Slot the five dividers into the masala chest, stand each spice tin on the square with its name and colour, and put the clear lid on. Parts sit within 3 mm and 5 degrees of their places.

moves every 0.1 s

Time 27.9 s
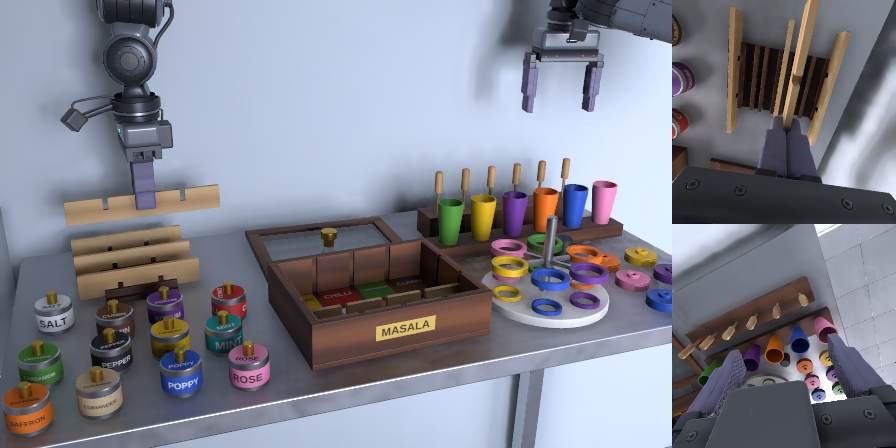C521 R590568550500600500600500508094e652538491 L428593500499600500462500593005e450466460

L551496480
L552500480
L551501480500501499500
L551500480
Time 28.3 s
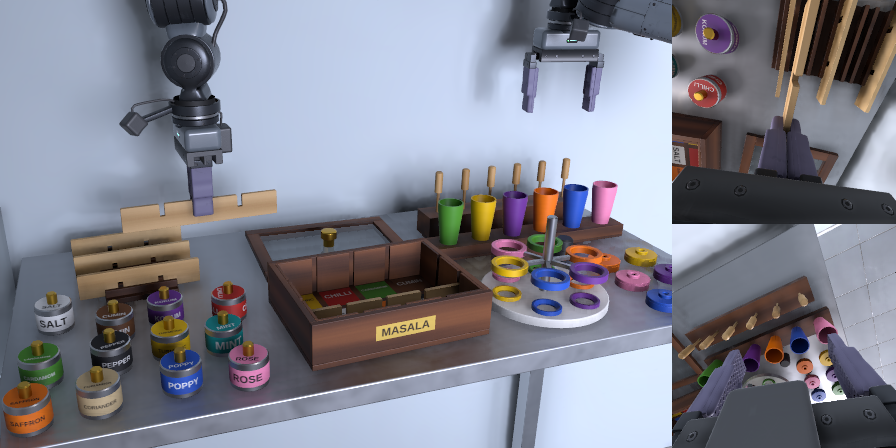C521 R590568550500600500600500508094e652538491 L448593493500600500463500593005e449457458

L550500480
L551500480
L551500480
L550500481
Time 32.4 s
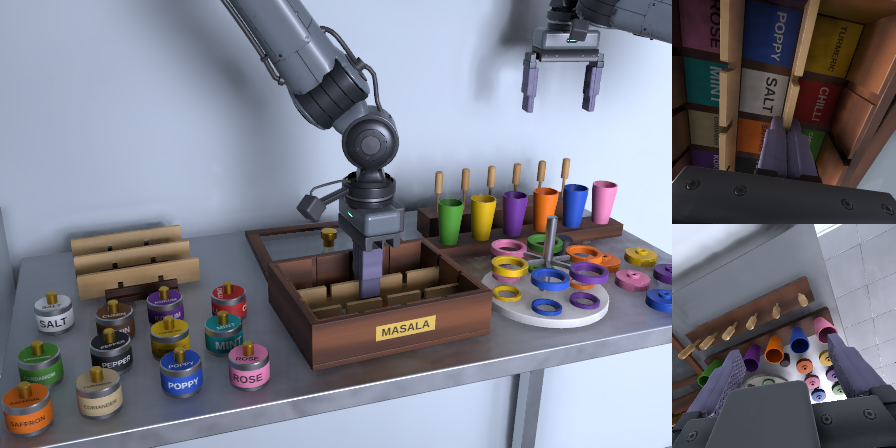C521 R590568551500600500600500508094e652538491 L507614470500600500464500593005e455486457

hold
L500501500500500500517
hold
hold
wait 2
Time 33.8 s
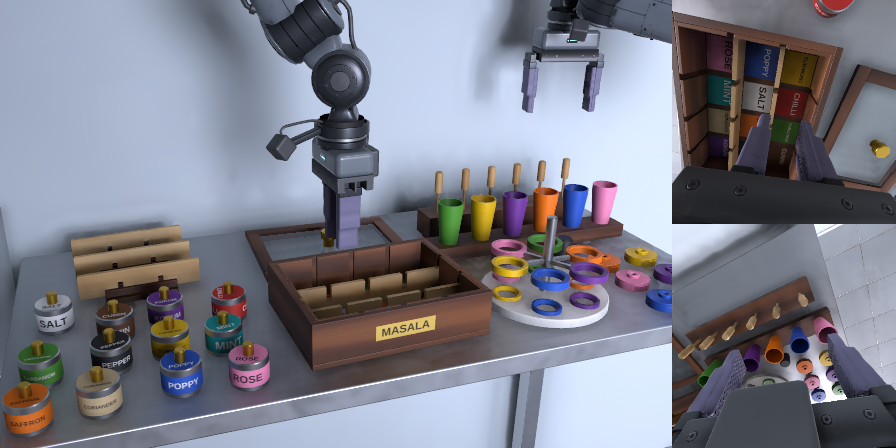C521 R590568551500600500600500508094e652538491 L495594471500600500464500593038e450465456

L448496505
L447499505500499500500
L447499504
L448499505
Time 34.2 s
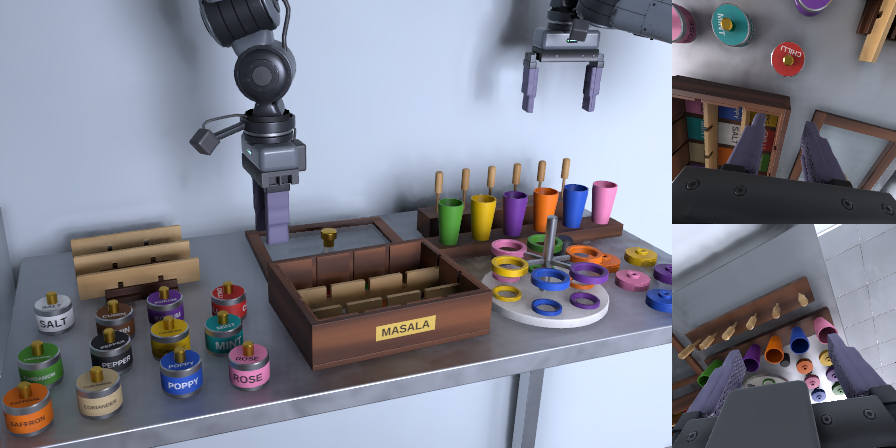C521 R590568550500600500600500508094e652538491 L472593473500600500463500593040e449453456

L448499505
L448499505
L448499505
L448499505
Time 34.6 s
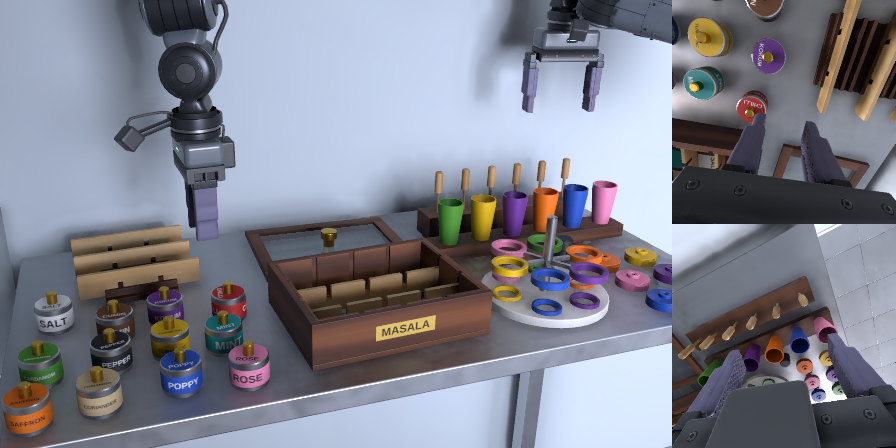C521 R590568551500600500600500508094e652538491 L448593475500600500463500593040e449450456

L448500505500499500500
L449500505
L450499505
L456499504
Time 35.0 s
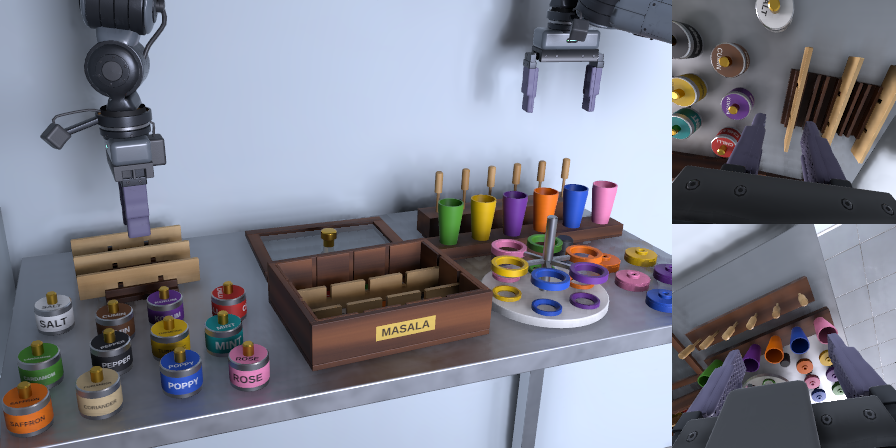C521 R590568551500600500600500508094e652538491 L426592477501600500462500593040e449453456

L465499504
L478500502
L491500501
hold
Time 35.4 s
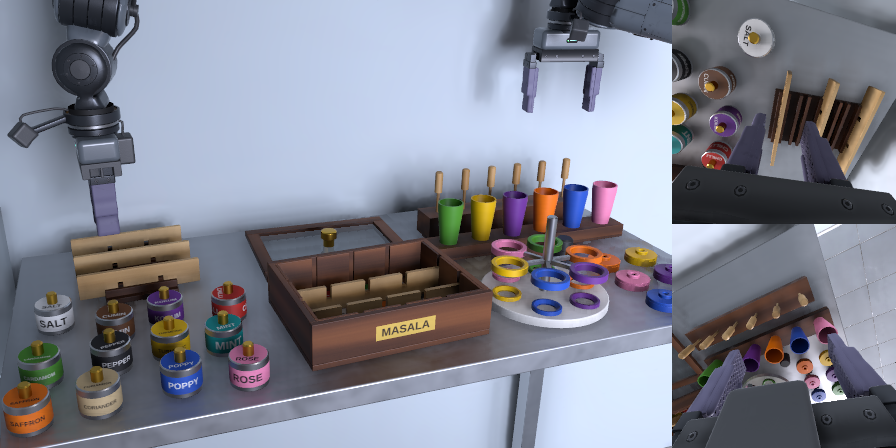C521 R590568550500600500600500508094e652538491 L418592478501600500462500593040e449456457

hold
hold
L507507503500500500486
L515514505
L519524507
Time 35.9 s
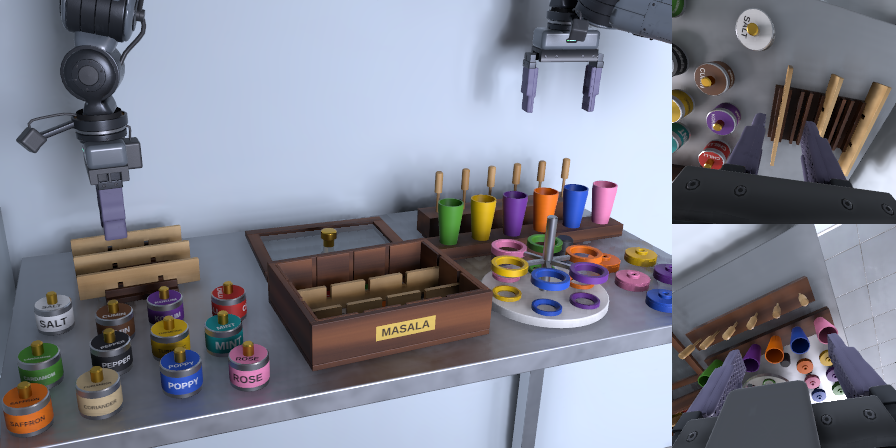C521 R590568550500600500600500508094e652538491 L420594478500600500462500593040e449458457

L517531507
L512534505
L505532501
L501524500
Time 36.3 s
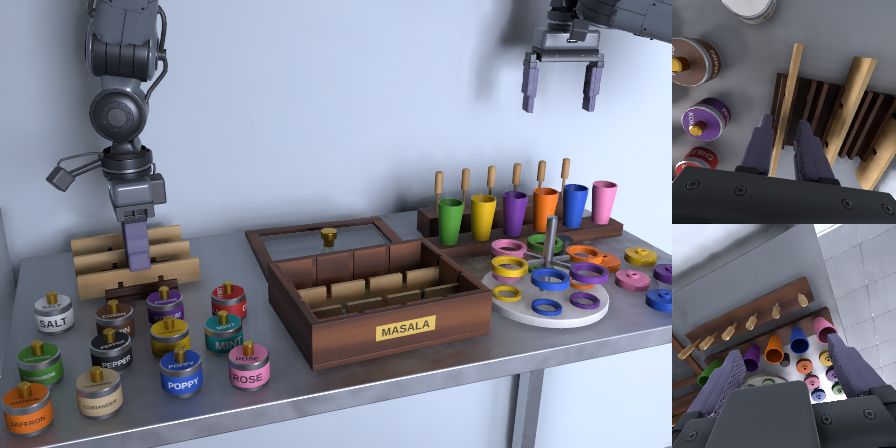C521 R590568551500600500600500508094e652538491 L426609481501600500462500593026e451472458

L500516500
L500508500
hold
hold
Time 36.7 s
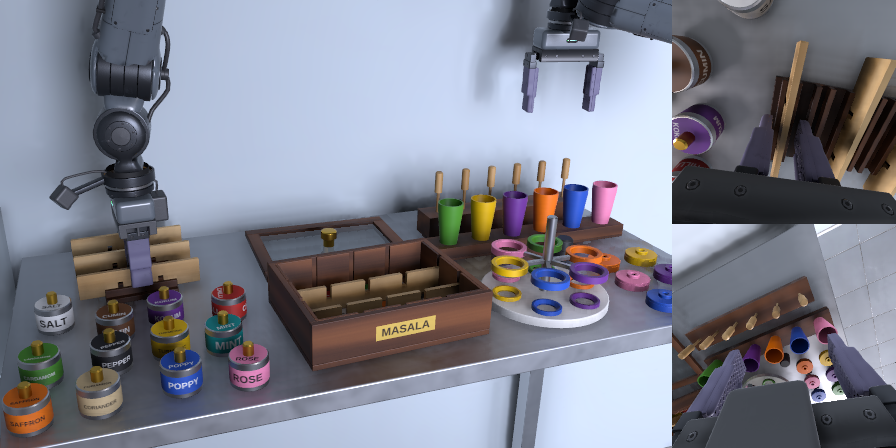C521 R590568551500600500600500508094e652538491 L426614481501600500462500593026e452476459

L500500500500500501474
hold
L500501500
hold
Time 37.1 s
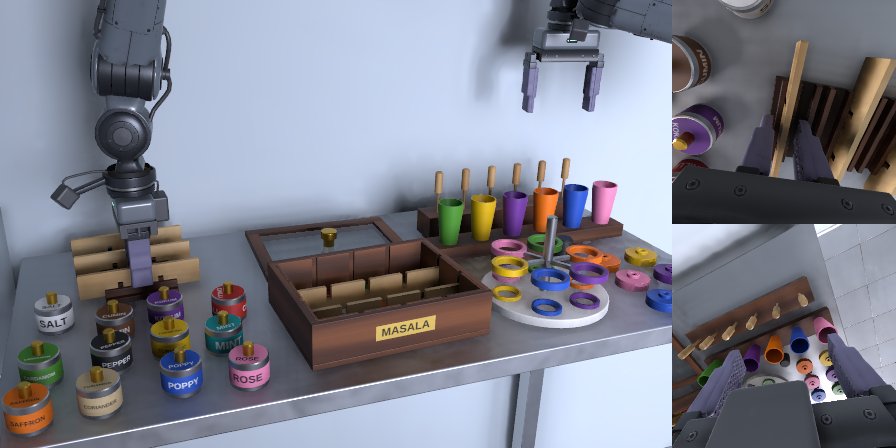C521 R590568551500600500600500508094e652538491 L426614481500600500462500593018e452476459

hold
hold
hold
hold
L500489500
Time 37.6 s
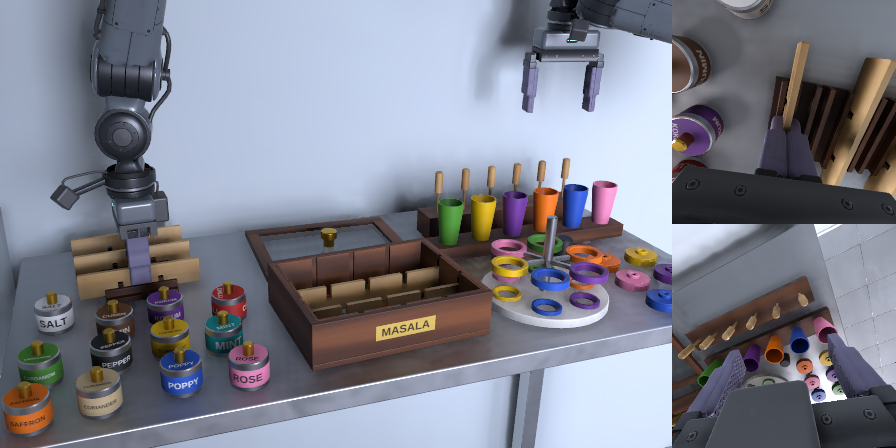C521 R590568550500600500600500508094e652538491 L426614481500600500462500593005e452476459

L500476500
L499464499500496500500
L504459499500492499500
L516464498500487499500
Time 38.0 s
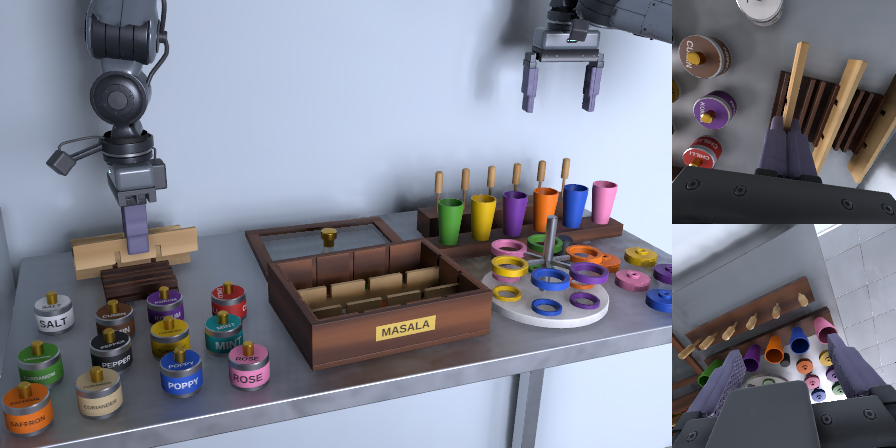C521 R590568550500600500600500508094e652538491 L427600481499600500457500590005e449461457

L528475497500483499500
L538488495500482500500
L542496494500481500500
L544500494500481500500
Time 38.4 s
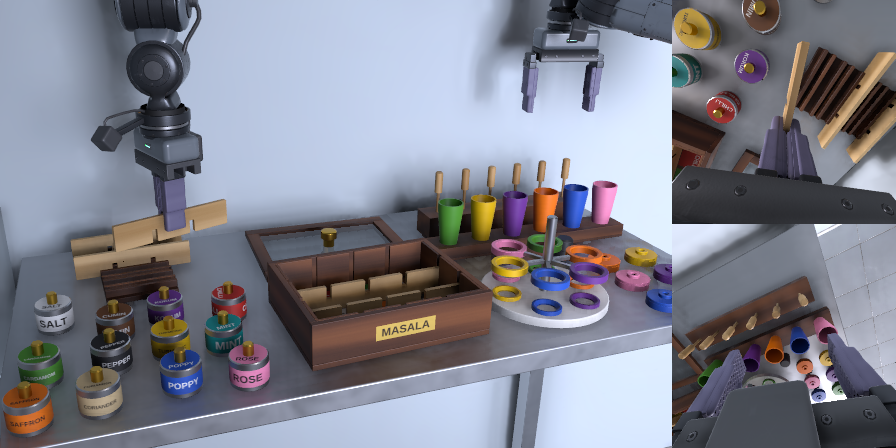C521 R590568550500600500600500508094e652538491 L442593479500600500434500575005e449451457

L543500493500482499500
L543500493500482499500
L543500494500481500500
L544500494500481500500
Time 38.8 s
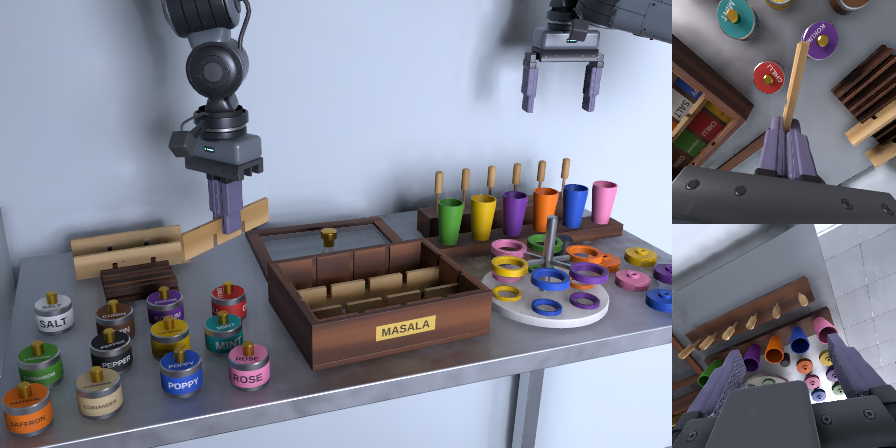C521 R590568550500600500600500508094e652538491 L462593476500600500415500553005e449451456

L544500494500481500500
L544500494500481499500
L544501494500481499500
L543500494499482500500
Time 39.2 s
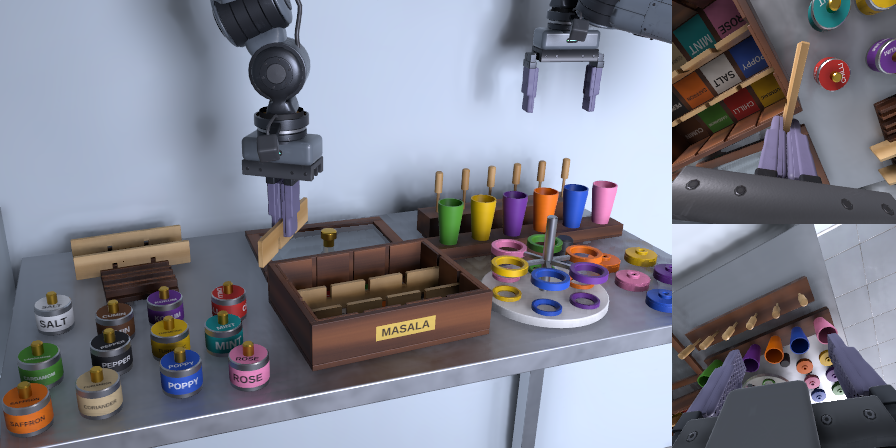C521 R590568551500600500600500508094e652538491 L481593474500600500404500526005e449456456

L544500494499482500500
L544500494500481500500
L543500494500481500500
L543500494500481500500
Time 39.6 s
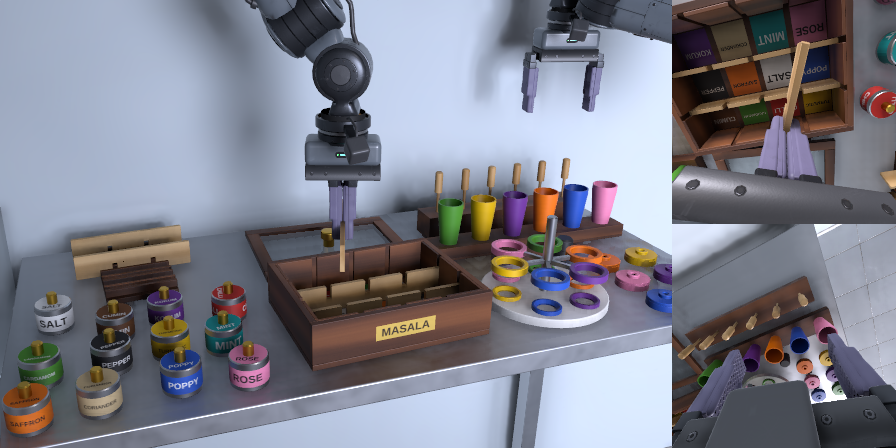C521 R590568550500600500600500508094e652538491 L501593471500600500400500498005e450465456

L543500493500482500500
L542502493500482500500e506531504
L537505495500482500500
L524511498500487500500
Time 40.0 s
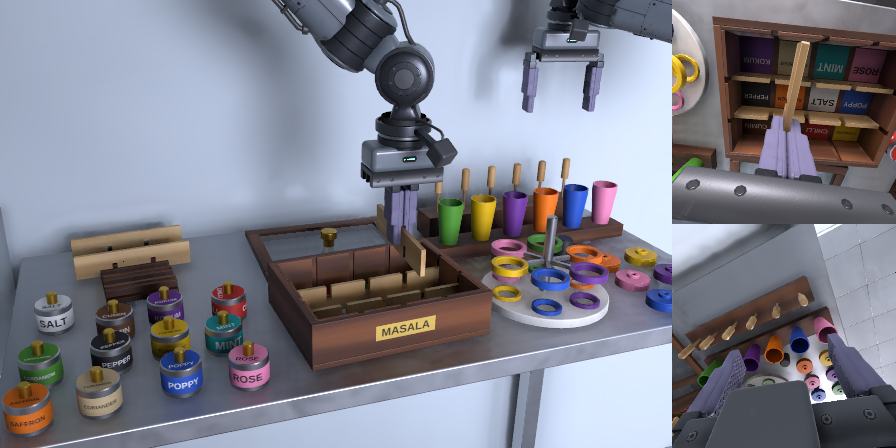C521 R590568551500600500600500508094e652538491 L519594469500600500405500470005e453479457

L511516498500494500500
L503511499500498500500
hold
hold
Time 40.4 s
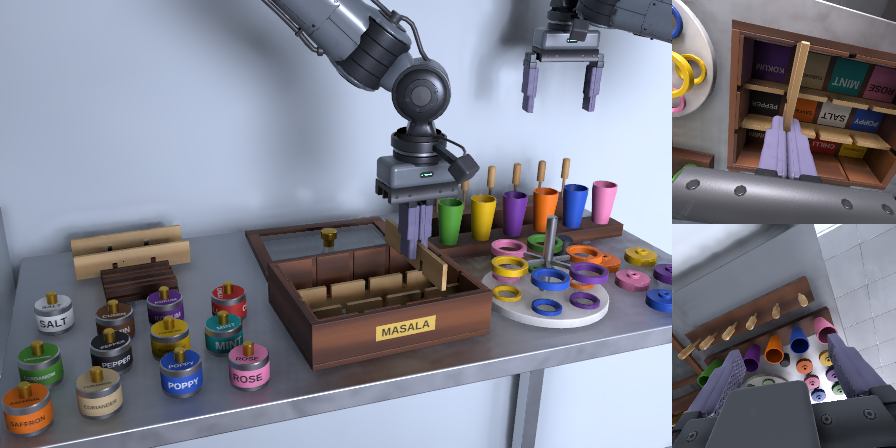C521 R590568551500600500600500508094e652538491 L522598469500600500407500464005e454484458

L499500500
hold
L500502500
L500506500
L500506500
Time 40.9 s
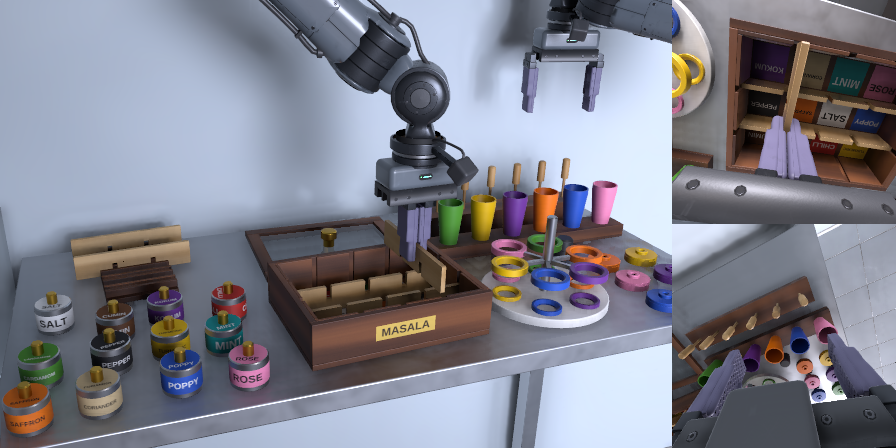C521 R590568551500600500600500508094e652538491 L521600469500600500407500464005e455485458

L500504500
hold
L502502501
L503502501
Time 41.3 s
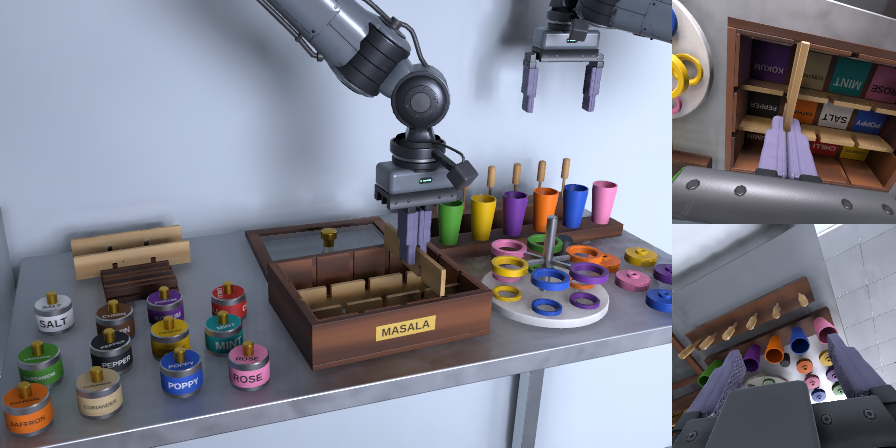C521 R590568551500600500600500508094e652538491 L521600469500600500407500464005e455486458

L505501502500499499500
L504502502
L500502502
L499502501
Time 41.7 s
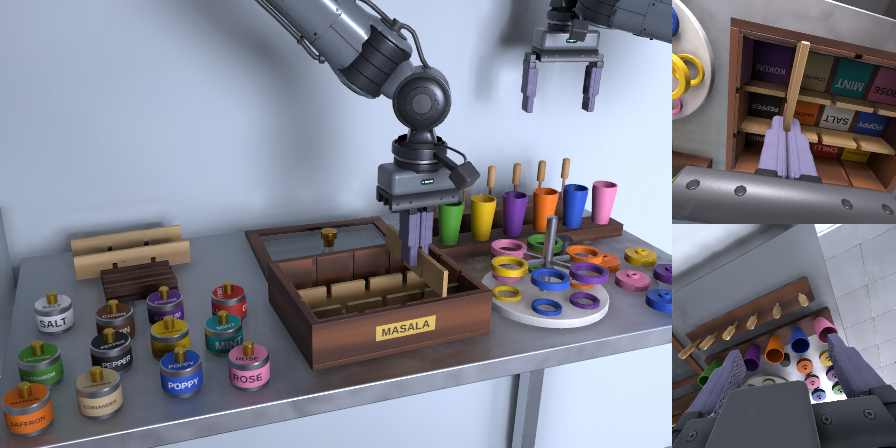C521 R590568550500600500600500508094e652538491 L522601469500600499407500464005e455487458

L499501500
L499501499
L499502500
L500503501
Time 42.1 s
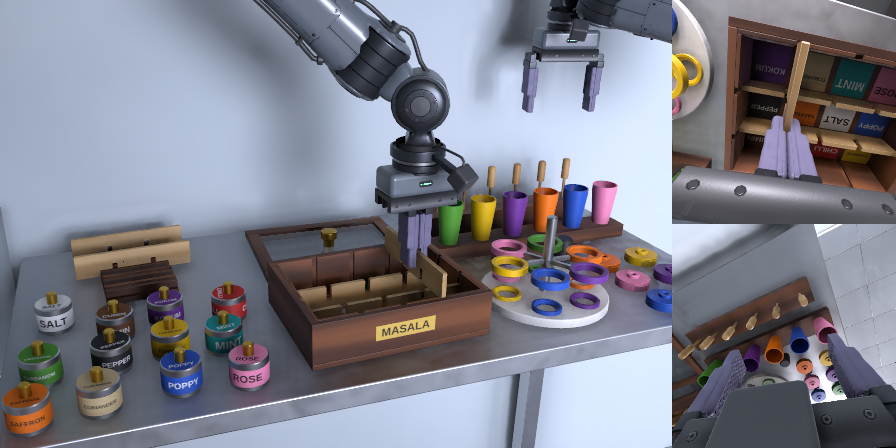C521 R590568551500600500600500508094e652538491 L522602469501600500407500464005e455486457

hold
hold
hold
L500506500
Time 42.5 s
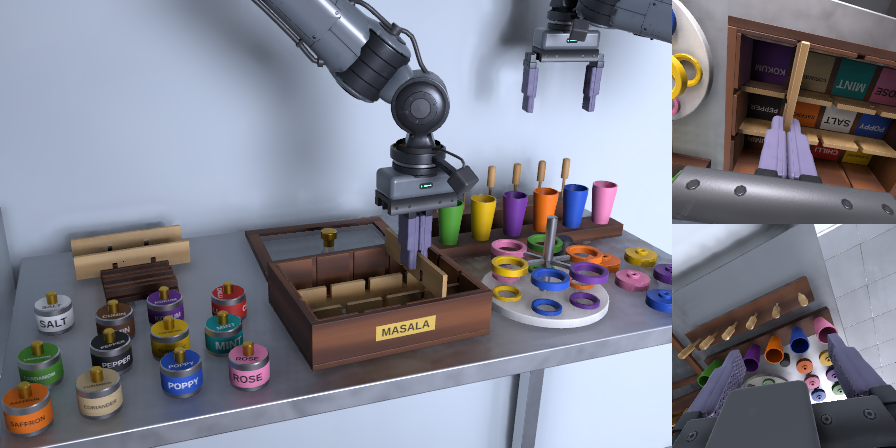C521 R590568550500600500600500508094e652538491 L522602469501600500407500464005e455487458

L500513500
L500518500
L500519500
L500517500
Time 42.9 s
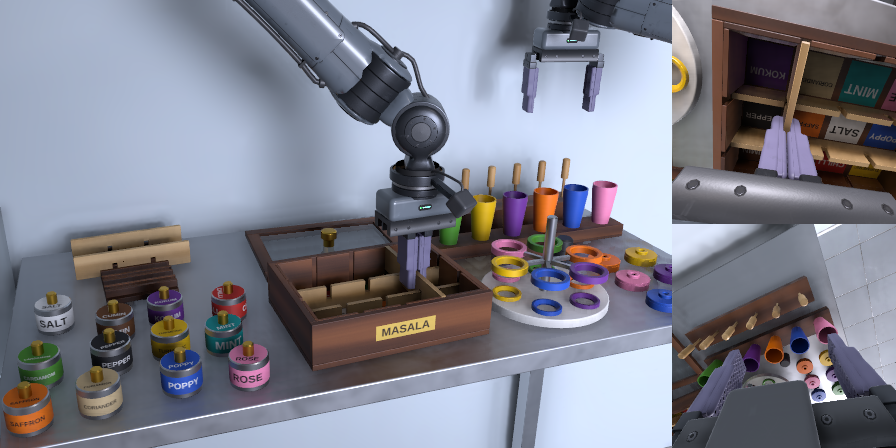C521 R590568550500600500600500508094e652538491 L522610469501600500407500464005e458492457

L500515501
L499510500
L499505500
L500502500
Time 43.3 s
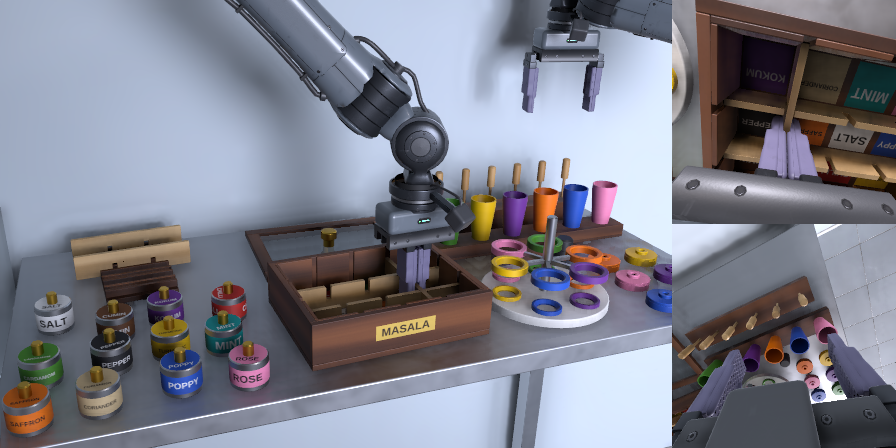C521 R590568550500600500600500508094e652538491 L522614469501600500407500464005e459495457

hold
hold
L500501501500500500517
hold
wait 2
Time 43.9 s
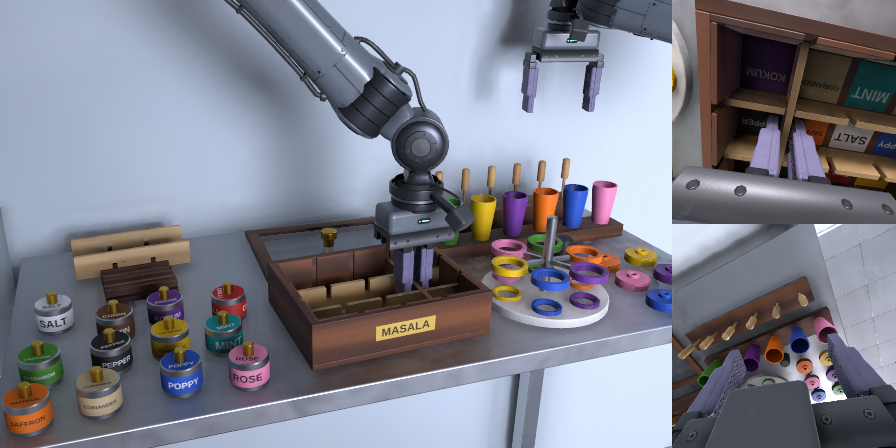C521 R590568551500600500600500508094e652538491 L522614469500600500407500464021e459495457

hold
L500500499
L500492499
L500478499
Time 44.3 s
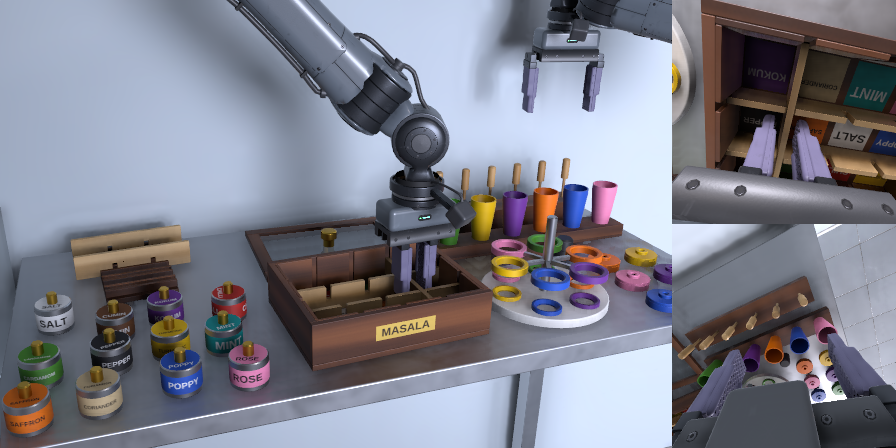C521 R590568550500600500600500508094e652538491 L522611469501600500407500464022e459494457

L496466501500503500518
L491457502500508500500
L480461505500513500500
L464477509500517500500
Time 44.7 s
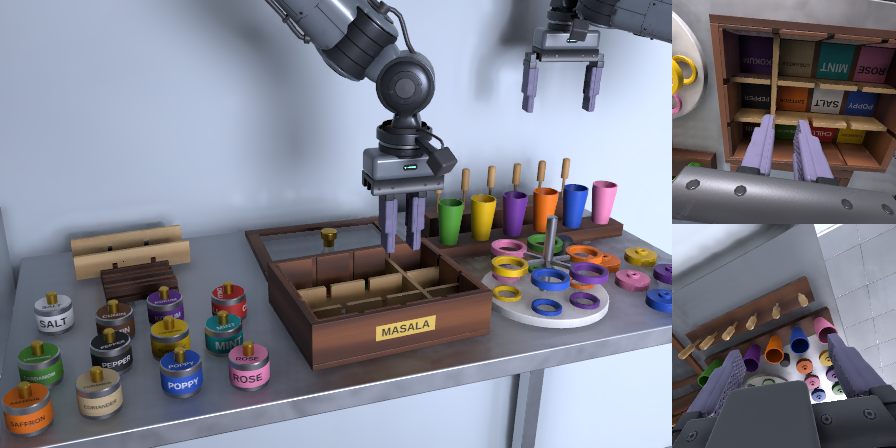C521 R590568551500600500600500508094e652538491 L515595470500600500403500478032e453480457

L453491512500519500500
L449497512500519500500
L448499512500519500500
L448499512500519500500
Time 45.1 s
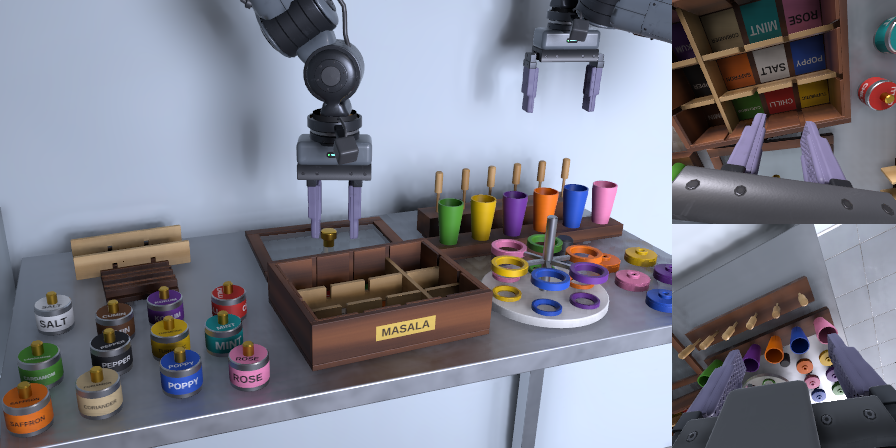C521 R590568550500600500600500508094e652538491 L493594475500600500400500507040e450464457

L449499512500519500500
L449500512500518500500
L449500512500518500500
L449499512500519500500
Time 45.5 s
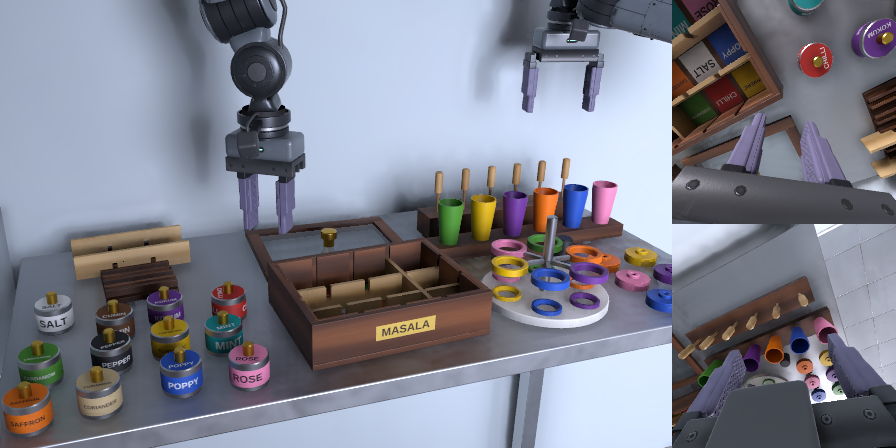C521 R590568551500600500600500508094e652538491 L470593480501600499406501535040e449455456

L449499512500519500500
L449500512501519500500
L449500512500519500500
L449499512500518501500
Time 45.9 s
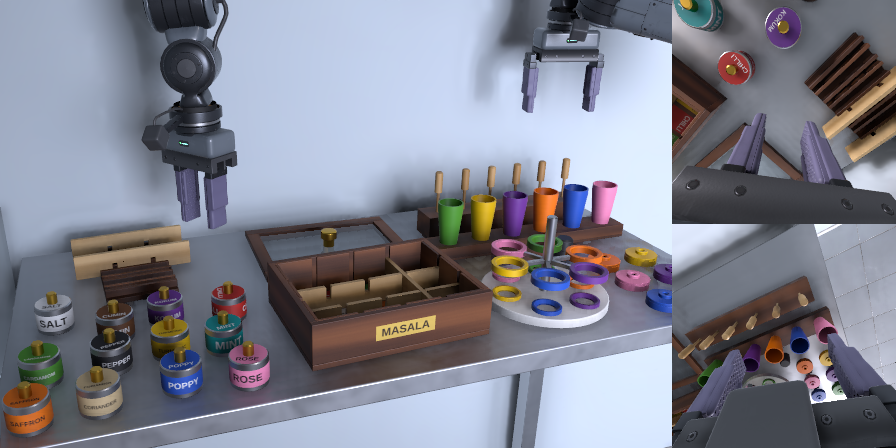C521 R590568550500600500600500508094e652538491 L447593485501600500420501561040e449454456

L449499512500518501500
L450500512500519500500
L450500512500519500500
L450499512500519500500
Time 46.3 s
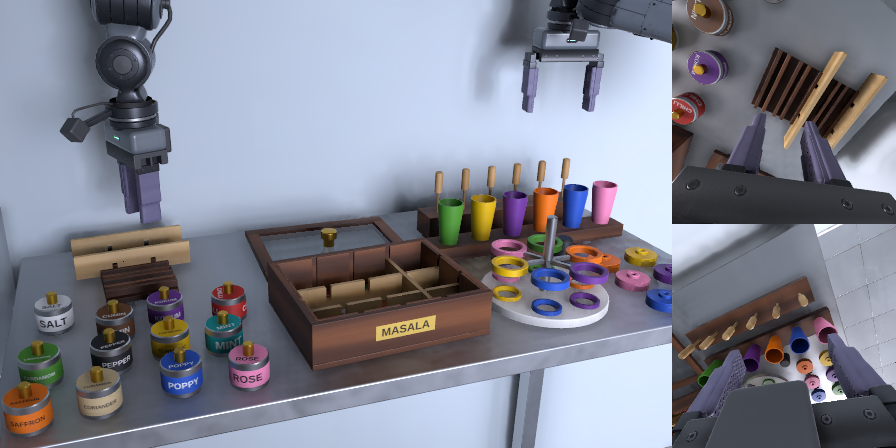C521 R590568551500600500600500508094e652538491 L424593490501600499441501581040e449458458

L456499510500519500500
L466500508501519501500
L479500505501515501500
L491500502
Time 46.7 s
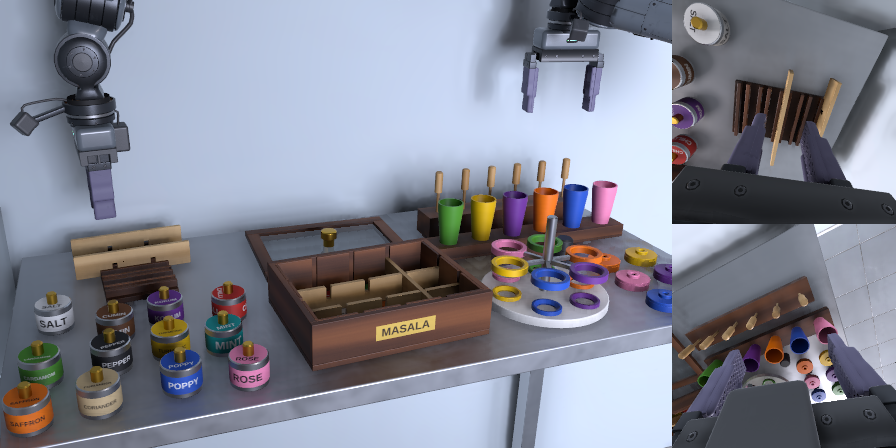C521 R590568551500600500600500508094e652538491 L412593493500600500462500592040e450466460

hold
hold
L507506503499500500486
L514514505
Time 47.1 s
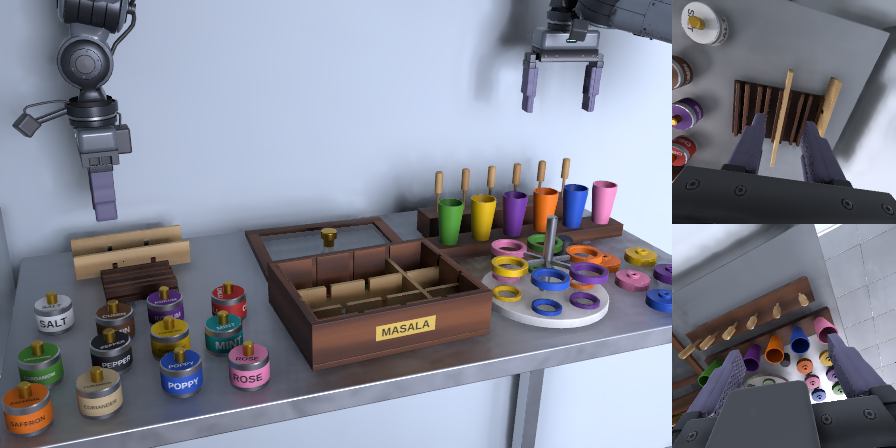C521 R590568550500600500600500508094e652538491 L412593493500600500462500592040e450467460

L519524507
L518530506
L512533505
L505532503e508527511
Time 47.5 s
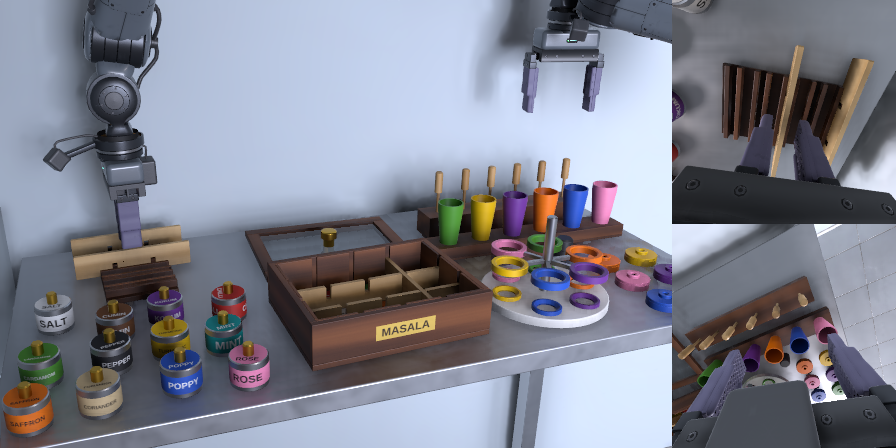C521 R590568551500600500600500508094e652538491 L420608496501600499462501592026e452477463

L501525500
L500517500
L499509499
hold
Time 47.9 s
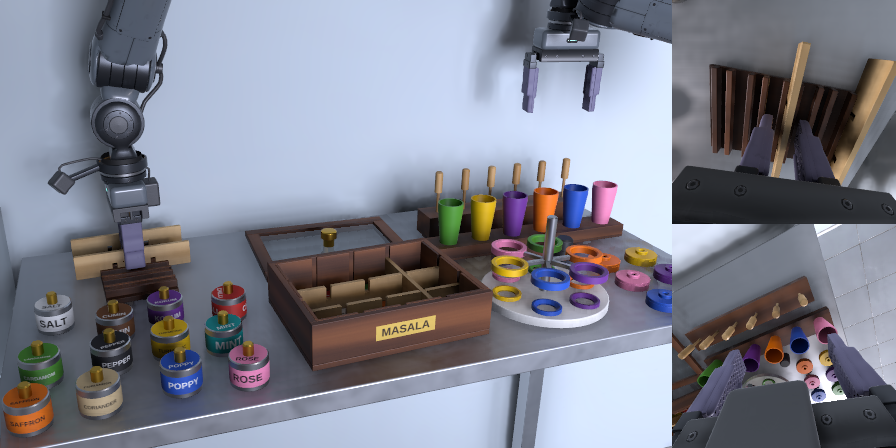C521 R590568551500600500600500508094e652538491 L420614496501600499462501593026e455485466

hold
L500499500500500500474
hold
L500500500
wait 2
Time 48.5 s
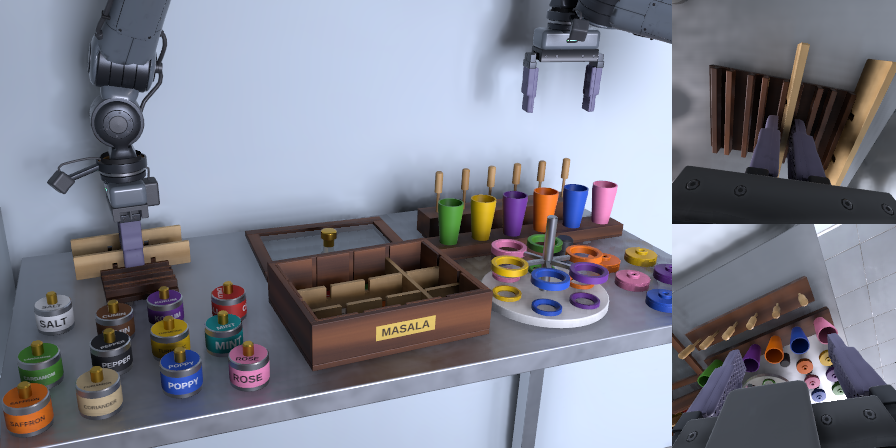C521 R590568551500600500600500508094e652538491 L420614496500600499462501593008e455485466

hold
hold
hold
L500489500
L500477500
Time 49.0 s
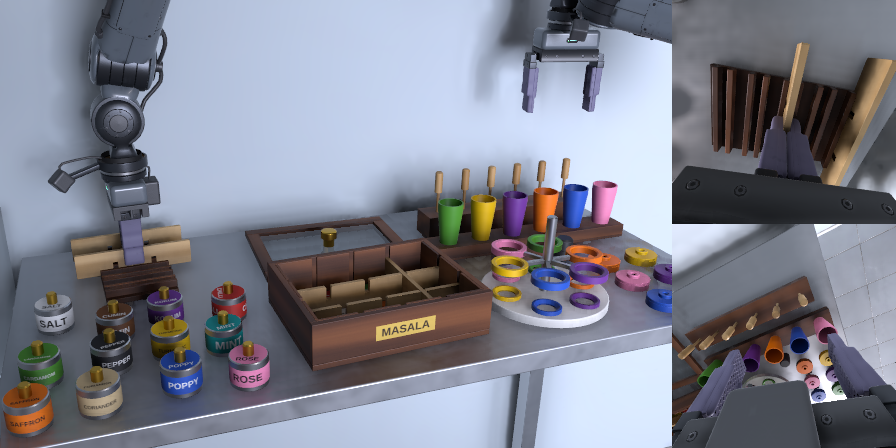C521 R590568551500600500600500508094e652538491 L420612496500600500462501592005e454483465

L499465500500496500500
L504460499500492500500
L514464494500487500500
L526474490500483499500
